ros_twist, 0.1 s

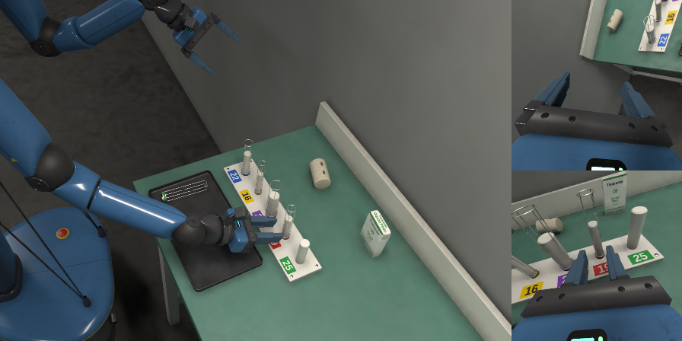R 677 -394 898, 94 2 -34, 2 -100 0, 35. L 638 15 1125, 71 -25 -66, -71 -21 -67, 94. Camera 367 -1010 1924, 24 60 -76, 96 -28 8

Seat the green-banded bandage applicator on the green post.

right_twist: {linear: {x: -0.077, y: 0.059, z: 0.012}, angular: {x: -0.12, y: 0.43, z: 0.06}}
right_gripper: {position: 0.035}
left_twist: {linear: {x: 0.000, y: 0.000, z: 0.000}, angular: {x: 0.00, y: 0.00, z: 0.00}}
left_gripper: {position: 0.094}
